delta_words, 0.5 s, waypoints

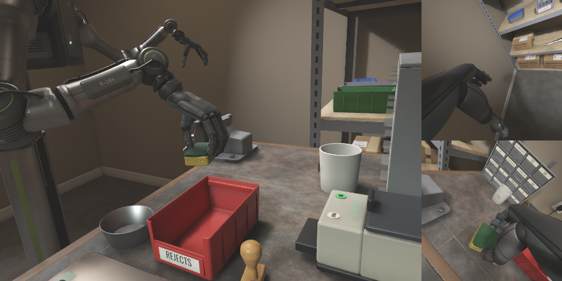R -33 236 730, 0 100 -1, 97 0 -24, 50, tips 19 19 149, 25 87 150, 5 86 149, -15 82 145, -33 83 130. L -98 47 1774, 0 100 0, -97 0 -23, 114, tips 18 13 147, 25 -124 148, 5 -124 149, -15 -125 145, -33 -123 122. Camera 337, -2 28 96, 100 8 0

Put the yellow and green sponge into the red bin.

R left 2 up 19 near 83 ccw 23 close 15t499506499i500497499m500498499r500498500l500500500 L right 0
